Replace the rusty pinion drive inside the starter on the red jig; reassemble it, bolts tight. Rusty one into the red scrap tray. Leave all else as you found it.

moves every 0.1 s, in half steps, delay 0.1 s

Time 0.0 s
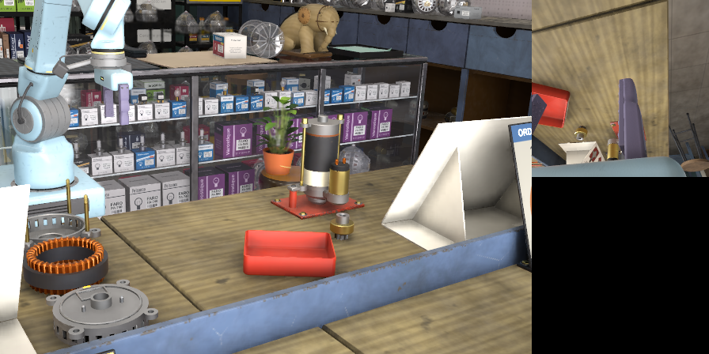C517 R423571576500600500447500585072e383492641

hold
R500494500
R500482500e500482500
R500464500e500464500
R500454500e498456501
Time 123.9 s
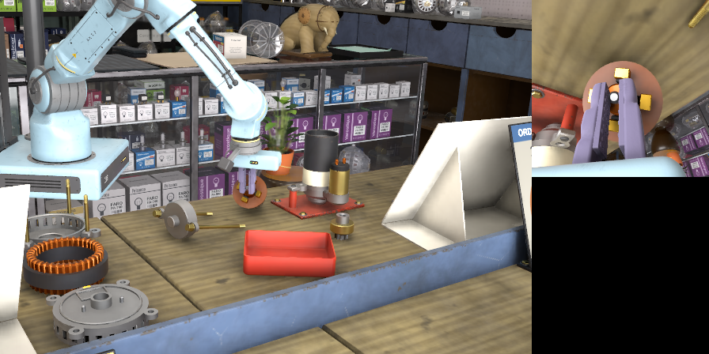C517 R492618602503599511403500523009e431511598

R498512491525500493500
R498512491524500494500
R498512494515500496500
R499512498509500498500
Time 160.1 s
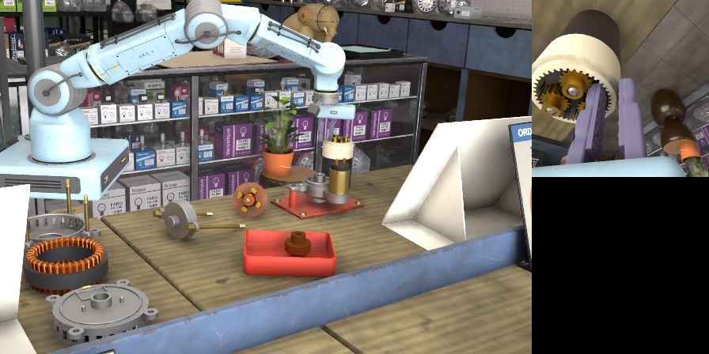C517 R540602669500600500402500519013e465529647

hold
hold
R500500500500500500487
hold
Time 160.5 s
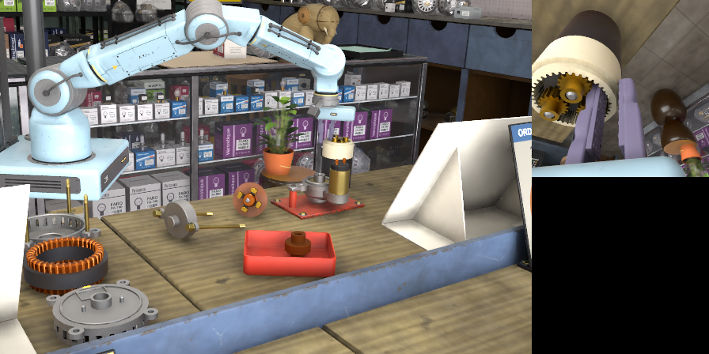C517 R540603669500600500402500519013e465529647

hold
hold
hold
hold
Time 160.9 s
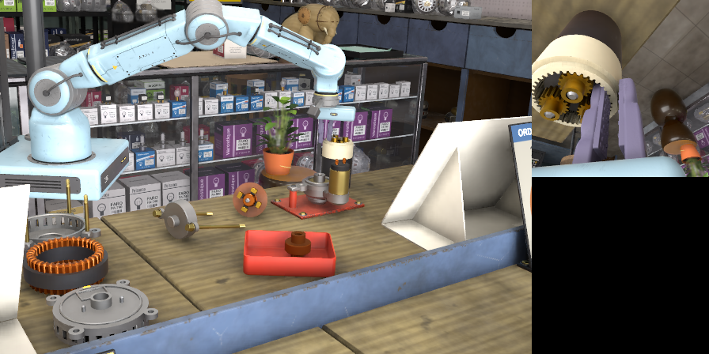C517 R540603669500600500402500519009e465529647

R500490500
R500470500
R503444500
R500420500
R497418490499508498500
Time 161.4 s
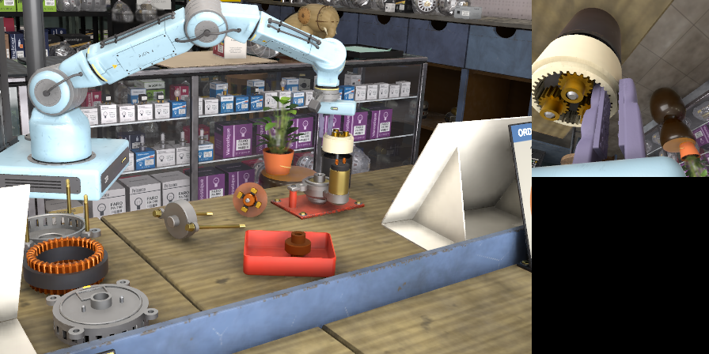C517 R540597669500600500402500519009e464527648

R492426471499520498500
R485450448500536500500
R476478427502550499500e474464454
R471500414499560498500e472468444
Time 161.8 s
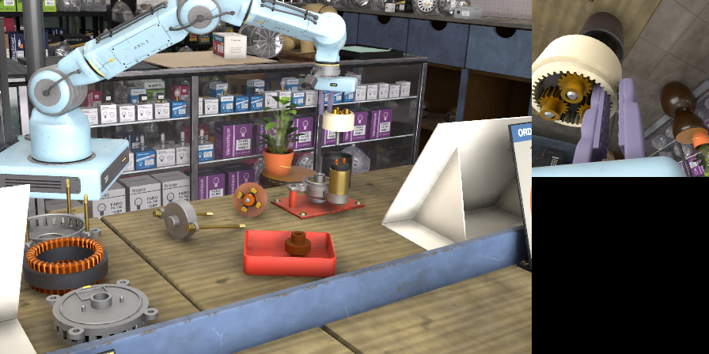C517 R538583663500600500406500534009e460519646

R468508403499566498500e471470446
R470510409500562500500
R474514424500554500500
R483522445499540498500
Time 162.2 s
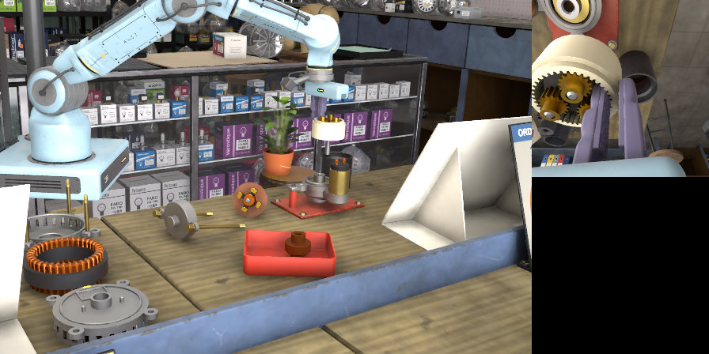C517 R533584646500600500427500569009e454513635

R490532470499522498500
R496528488
R499514496
hold
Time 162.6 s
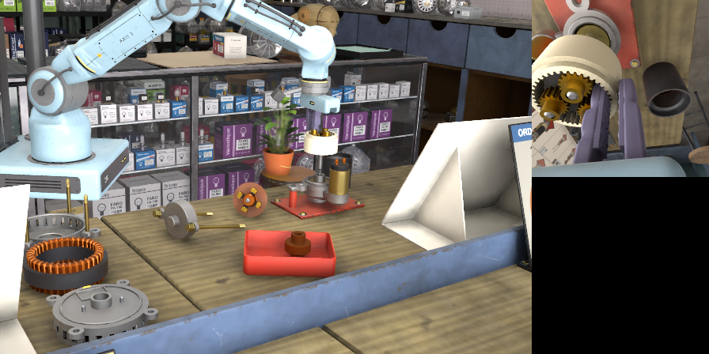C517 R530590636500600500446500584009e453513631

hold
hold
hold
R500510500
R500522500
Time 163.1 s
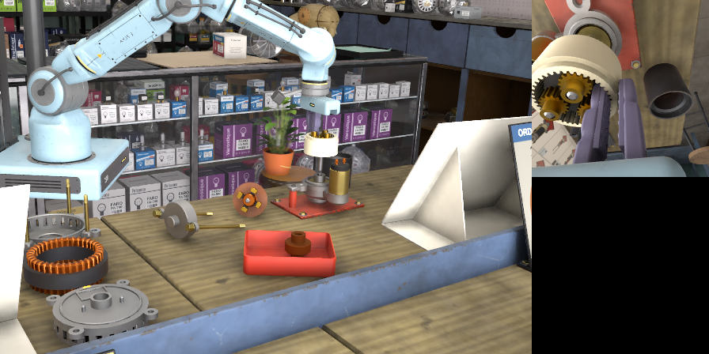C517 R530591635500600500446500584009e453513631

R500530500
R500530500
R498532501497502500500
R500532500
